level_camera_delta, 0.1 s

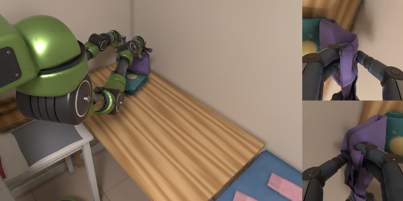R -21 616 1210, 21 70 68, -32 70 -63, 3, tips 0 -11 144, 12 9 145, -12 10 145. L -132 617 1265, 41 70 58, 30 -70 64, 4, tips 0 11 144, 12 -10 145, -12 -10 145. Base. Camera 819, 3 63 78, 100 -5 0

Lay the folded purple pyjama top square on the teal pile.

R496512491500500500497t500512494i500491496m500492497 L496512490501500499497t500489495i500508497m500507497 B500500500
